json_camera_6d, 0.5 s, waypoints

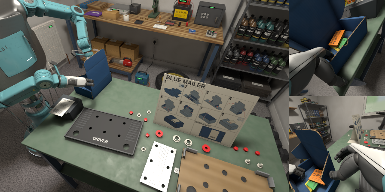R -330 -80 865, 7 -3 100, 99 14 -6, 41, tips 12 20 124, 21 76 125, 4 76 125. L -377 -153 1112, -21 67 71, -74 -58 33, 60, tips 15 -9 124, 21 -88 125, 4 -81 124. Base. Camera 1540, 6 -71 -70
{"right": {"position": [-0.330, -0.080, 0.865], "rotation": [0.138, -0.990, -0.038, 0.988, 0.140, -0.063], "gripper": 0.041, "thumb": [0.012, 0.020, 0.124], "index": [0.021, 0.076, 0.125], "middle": [0.004, 0.076, 0.125]}, "left": {"position": [-0.377, -0.153, 1.112], "rotation": [-0.635, 0.457, -0.623, -0.744, -0.579, 0.333], "gripper": 0.060, "thumb": [0.015, -0.009, 0.124], "index": [0.021, -0.088, 0.125], "middle": [0.004, -0.081, 0.124]}, "base": [0.000, 0.000, 0.000]}

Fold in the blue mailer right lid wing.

{"right": {"position": [-0.317, -0.103, 0.884], "rotation": [0.196, -0.976, -0.093, 0.971, 0.207, -0.120], "gripper": 0.025, "thumb": [0.015, 0.027, 0.124], "index": [0.021, 0.066, 0.125], "middle": [0.004, 0.066, 0.125]}, "left": {"position": [-0.381, -0.145, 1.123], "rotation": [-0.628, 0.449, -0.636, -0.736, -0.606, 0.300], "gripper": 0.072, "thumb": [0.015, -0.009, 0.124], "index": [0.022, -0.086, 0.126], "middle": [0.005, -0.106, 0.126]}, "base": [0.000, 0.001, 0.000]}
